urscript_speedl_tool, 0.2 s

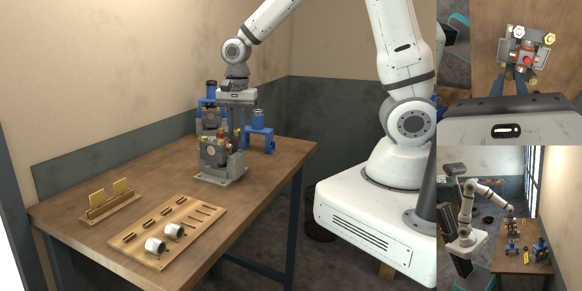R 49 275 845, 0 100 0, -96 1 29, 24. Base. Camera 407, -1 36 93, 100 2 0

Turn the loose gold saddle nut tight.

speedl(in_tool([0.000, -0.002, 0.002, -0.04, 0.00, -2.17]), a=5)
rq_move(199)
set_base([0.000, 0.000, 0.00])
